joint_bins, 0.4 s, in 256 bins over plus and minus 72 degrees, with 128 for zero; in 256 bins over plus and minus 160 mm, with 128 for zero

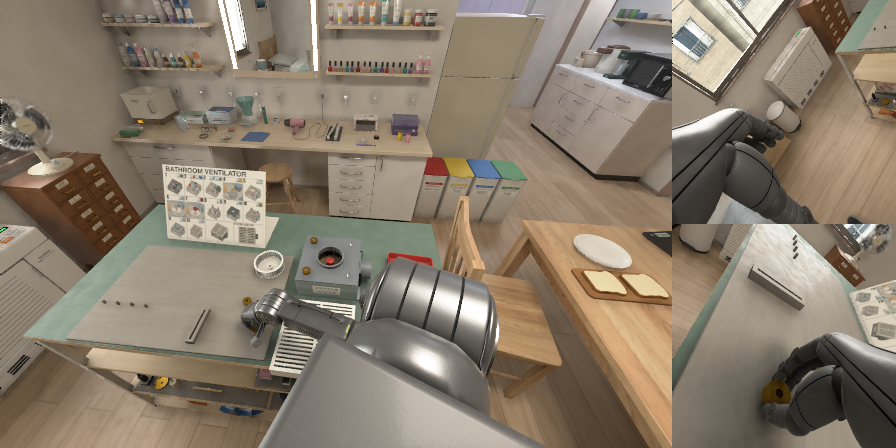R joints -4 18 -4 91 14 -49 6, 465 -280 21, -1 0 -100, 100 -1 -1, 19, tips 14 24 104, 20 56 105, 6 55 105, -8 36 47, -19 35 43. L joints -57 73 75 129 79 -75 23, 384 416 420, 0 0 -100, -100 0 0, 81, tips 13 10 103, 18 -89 104, 3 -90 105, -11 -90 102, -24 -88 86. Torso joints 880. Base. Head -62 42. Camera 91 -73 758, 34 -66 -67, -89 -46 0

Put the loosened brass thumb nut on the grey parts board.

128 128 128 128 128 128 128 71 125 104 138 130 141 132 129 141 133 128 128 128 128 128 128 128 128 128 128 128 128 128 255 128 128 128 128 128 128 128 128 128 128 128 128 128 128 128 128 128 128 128 128 128
